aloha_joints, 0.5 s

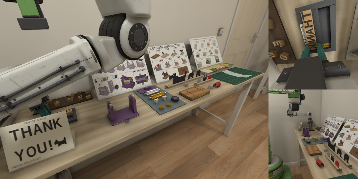R joints -99 75 97 98 -81 -82 94, 654 298 42, 7 -13 -99, -99 7 -8, 29. Torso joints 410. Base. Camera 9 172 414, 76 -46 -46, -54 -84 -4
[-1.728, 1.309, 1.687, 1.716, -1.420, -1.427, 1.642, 0.31, 0.410, 0.000, 0.000, 0.000]

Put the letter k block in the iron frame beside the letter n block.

[-1.674, 1.316, 1.702, 1.681, -1.424, -1.471, 1.611, 0.20, 0.410, 0.000, 0.000, 0.000]
